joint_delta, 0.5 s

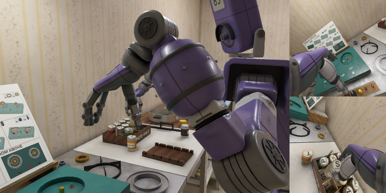R joints 117 50 -93 89 87 -51 7, 608 -182 995, 0 0 -100, 83 56 0, 26, tips 15 18 125, 15 73 125, 7 45 63, -10 43 56. L joints 29 71 46 117 80 -106 13, 370 442 1146, 0 0 -100, -100 0 0, 96, tips 15 12 123, 21 -106 124, 4 -106 125, -13 -107 122. Torso joints 433. Base. Camera 124 882 1292, 36 -92 -17, -93 -36 -1

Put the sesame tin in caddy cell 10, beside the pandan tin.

R465495498485490526491485t501516497i502483496m500500500r500500500 L500499501500500499500500 B500500500
